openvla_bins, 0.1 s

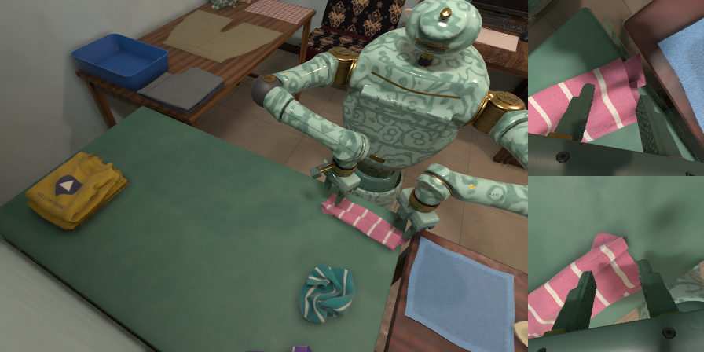R 215 58 892, -3 64 76, -51 -67 54, 44. L 409 150 843, -3 65 76, 21 75 -63, 44. Base. Camera 1541, 3 -64 -77

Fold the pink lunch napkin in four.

129 127 129 128 118 116 101 129 128 129 128 126 125 102 128 128 128
